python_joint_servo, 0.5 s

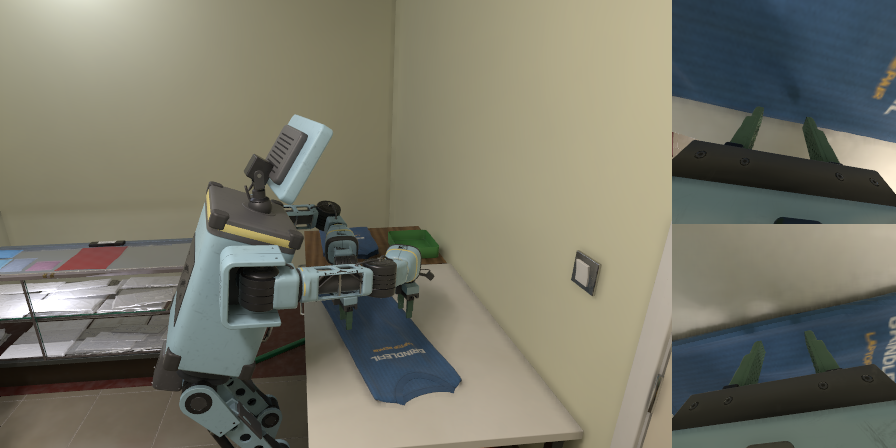R joints 106 -1 -100 52 -90 78 54, 581 12 56, 0 0 -100, 0 -100 0, 56. L joints 108 15 -105 113 79 -77 100, 356 7 58, 0 -1 -100, 0 -100 1, 56. Torso joints 440. Base. Camera -32 -1194 875, 27 90 -34, 96 -29 -1
right.servo_j([1.842, -0.025, -1.742, 0.911, -1.565, 1.364, 0.945])
right.gripper.move(0.056)
left.servo_j([1.883, 0.254, -1.829, 1.973, 1.380, -1.341, 1.750])
left.gripper.move(0.056)
torso.move(0.440)
base.move(0.000, 0.000, 0.000)

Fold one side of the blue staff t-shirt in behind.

right.servo_j([1.800, -0.043, -1.755, 0.871, -1.583, 1.324, 0.931])
left.servo_j([1.852, 0.253, -1.874, 1.948, 1.337, -1.300, 1.742])
